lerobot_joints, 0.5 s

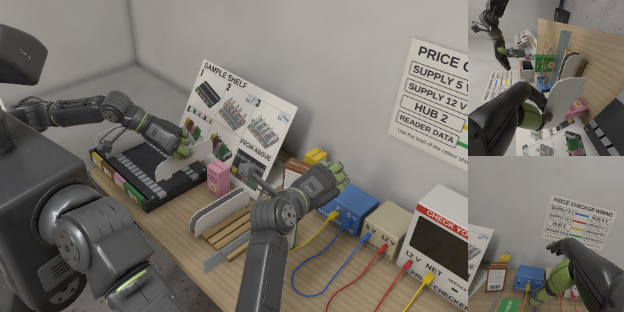R joints -13 61 23 130 -145 46 -119, 482 -369 262, 64 26 -73, 76 -35 54, 96, tips 15 -12 123, 21 106 124, 4 106 125, -13 107 122, -28 104 102. L joints 55 39 -61 120 56 -53 -44, 474 16 174, 70 -14 -70, 20 98 0, 0, tips 15 -39 124, 23 -52 126, 6 -53 125, -10 -43 56, -22 -42 51. Torso joints 472. Base. Camera -190 -676 887, 63 49 -61, 62 -79 0
{"right_j1.pos": -13.3, "right_j2.pos": 60.7, "right_j3.pos": 23.2, "right_j4.pos": 129.7, "right_j5.pos": -145.3, "right_j6.pos": 46.2, "right_j7.pos": -119.1, "right_grip.pos": 100, "right_thumb_x.pos": 15.0, "right_thumb_y.pos": -12.0, "right_thumb_z.pos": 123.1, "right_index_x.pos": 21.1, "right_index_y.pos": 105.7, "right_index_z.pos": 124.2, "right_middle_x.pos": 4.0, "right_middle_y.pos": 106.2, "right_middle_z.pos": 125.3, "right_ring_x.pos": -12.5, "right_ring_y.pos": 106.7, "right_ring_z.pos": 121.6, "right_little_x.pos": -28.2, "right_little_y.pos": 104.4, "right_little_z.pos": 102.2, "left_j1.pos": 55.2, "left_j2.pos": 38.9, "left_j3.pos": -60.6, "left_j4.pos": 120.0, "left_j5.pos": 55.5, "left_j6.pos": -53.0, "left_j7.pos": -43.7, "left_grip.pos": 0, "left_thumb_x.pos": 14.7, "left_thumb_y.pos": -39.3, "left_thumb_z.pos": 124.0, "left_index_x.pos": 23.4, "left_index_y.pos": -52.1, "left_index_z.pos": 125.6, "left_middle_x.pos": 6.4, "left_middle_y.pos": -53.1, "left_middle_z.pos": 124.9, "left_ring_x.pos": -10.0, "left_ring_y.pos": -42.7, "left_ring_z.pos": 56.1, "left_little_x.pos": -21.9, "left_little_y.pos": -42.1, "left_little_z.pos": 51.0, "t1.pos": 472.0, "forward.pos": 0.0, "left.pos": 0.0, "turn_left.pos": 0.0}

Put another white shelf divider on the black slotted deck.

{"right_j1.pos": -13.3, "right_j2.pos": 60.7, "right_j3.pos": 23.1, "right_j4.pos": 129.6, "right_j5.pos": -145.3, "right_j6.pos": 46.1, "right_j7.pos": -119.1, "right_grip.pos": 100, "right_thumb_x.pos": 14.9, "right_thumb_y.pos": -11.9, "right_thumb_z.pos": 123.1, "right_index_x.pos": 21.1, "right_index_y.pos": 105.6, "right_index_z.pos": 124.3, "right_middle_x.pos": 3.9, "right_middle_y.pos": 106.2, "right_middle_z.pos": 125.3, "right_ring_x.pos": -12.6, "right_ring_y.pos": 106.7, "right_ring_z.pos": 121.6, "right_little_x.pos": -28.2, "right_little_y.pos": 104.3, "right_little_z.pos": 102.2, "left_j1.pos": 50.6, "left_j2.pos": 59.0, "left_j3.pos": -56.7, "left_j4.pos": 116.4, "left_j5.pos": 82.8, "left_j6.pos": -40.4, "left_j7.pos": -71.3, "left_grip.pos": 0, "left_thumb_x.pos": 15.9, "left_thumb_y.pos": -52.3, "left_thumb_z.pos": 119.5, "left_index_x.pos": 21.9, "left_index_y.pos": -45.5, "left_index_z.pos": 123.4, "left_middle_x.pos": 5.5, "left_middle_y.pos": -46.8, "left_middle_z.pos": 122.0, "left_ring_x.pos": -10.5, "left_ring_y.pos": -42.2, "left_ring_z.pos": 56.6, "left_little_x.pos": -21.6, "left_little_y.pos": -42.1, "left_little_z.pos": 51.1, "t1.pos": 472.0, "forward.pos": 0.0, "left.pos": 0.0, "turn_left.pos": 0.0}
